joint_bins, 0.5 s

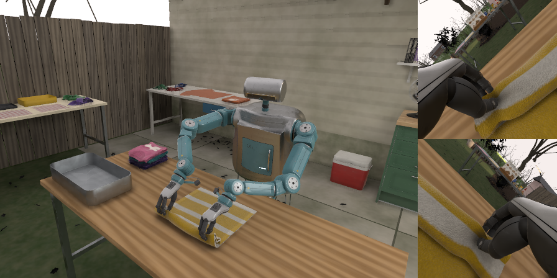R joints 97 17 -113 65 40 -41 81, 724 -116 842, 24 1 -97, 97 4 24, 10, tips 16 38 122, 21 62 124, 4 64 124. L joints 60 9 -38 66 8 -59 33, 723 123 842, 25 -1 -97, -97 3 -25, 7, tips 17 -40 122, 21 -62 125, 4 -62 125. Torso joints 245. Base. Camera 1403 690 1576, -72 -60 -34, -64 76 2

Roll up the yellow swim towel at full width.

119 151 130 185 34 94 199 0 128 128 128 128 128 128 128 128 128 92 143 128 183 85 141 156 0 128 128 128 128 128 128 128 128 128 128 128 128 128
